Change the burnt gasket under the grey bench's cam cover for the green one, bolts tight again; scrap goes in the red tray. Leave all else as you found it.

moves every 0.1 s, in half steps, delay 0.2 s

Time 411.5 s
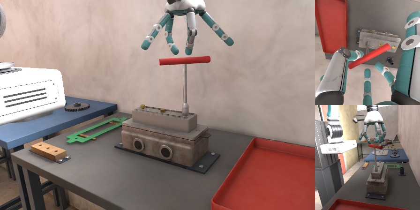C516 R517507413500600500481500598044t500470646i613463629m518524647r483524647l388464630e435400371

R499500496m499499500r501499500
R502500471t500504500m497496500r503496500
R505500443t500507500m495493500r505494500
R507510437t500510500m494491500r506492500
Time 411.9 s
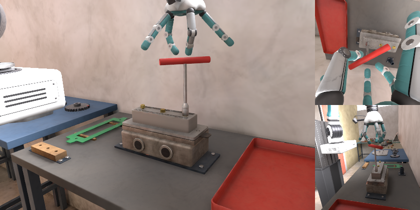C516 R517507412500600500481500598043t500470646i613463629m517524647r483524647l388464630e435400371

R507524449t500511500m493491500r507491500
R517524481t500510500m496495499r503495499
R530516510t500505500m496495499r503495499
R533506533500508500500t500501499
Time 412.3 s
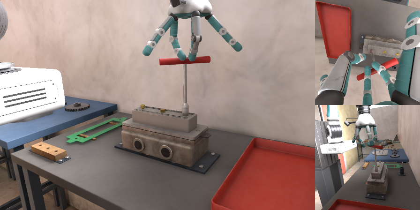C516 R518511400500600500482500598021t500481647i613463629m511515647r489515647l388464630e434400368

R525502545500518500500t500507495i497501503m495492496r505493496l501500501
R515498556500524500500t500501500i501500500m499499500r501499500l499500499
R504498563500526500500t500504498i499500501m498497498r502498498l500500499
R479498560500526500500t500508496i496501504m495494496r505494496l502501502
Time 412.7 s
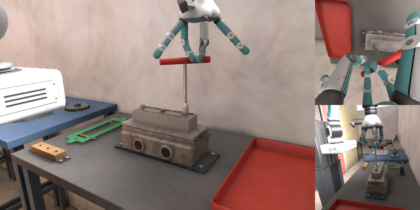C516 R525513408500600500490500600008t500488644i612464630m507509645r493510645l388464630e441402372

R449498554501524498500t500515491i494502506m491490492r509489492l505502504
R428498524501524498500t500511494i493502506m493492494r507491494l506502505
R422498486502526501500t500491505i500500499m503507504r498506504l499500499
R440496452502526501500t500492506i507498494r498506504l493498494
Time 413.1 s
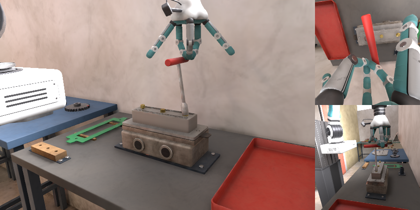C516 R518512421500600500510500600000t500494641i607465634m506504643r494506643l393465634e441403376

R470498428500524500500t500492505
R509500425499524502500i508498493
R545500437499524502500i504499496
R568500469500524500500
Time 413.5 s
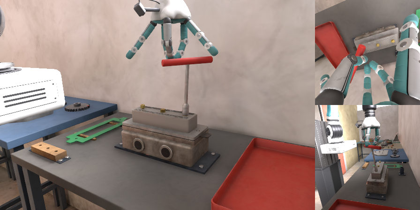C516 R508512410501600500529500596011t500487647i610464632m508510646r492511647l388464630e430399369

R577500503500526500500
R562500541500526500500
R534500567500524500500r498500500
R494498572498524499500r499500500
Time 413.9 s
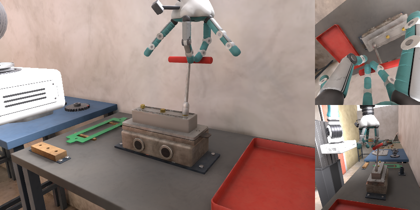C516 R523512406500600501547500588012t500486647i613464629m509511647r493511646l387464629e438401370

R459498564498524499500
R433496534501524498500
R420496498503526499500
R433496460502526501500
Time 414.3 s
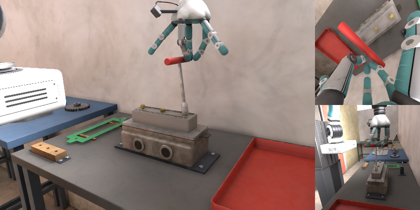C516 R520512421500600499563501578012t500486647i613464629m508511646r491511647l387464629e442403376

R460498433502524501500
R501500424500524500500
R537500430499526502500
R562500460499526502500
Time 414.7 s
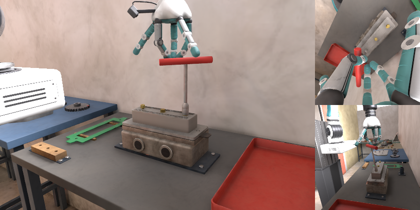C516 R508512411500600501577499564012t500486647i613463629m508511647r491511646l387464629e430399370

R577500493500524500500
R565500531500524500500
R542498561498524499500
R504498573498524499500
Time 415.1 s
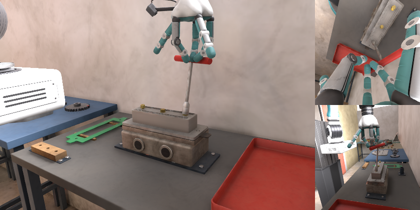C516 R522512405500600501588500548011t500486647i613463629m508509646r492511646l387464629e437401370

R468498569501526498500m500502501
R439498540501526498500
R421496507502524501500
R430496469502524501500
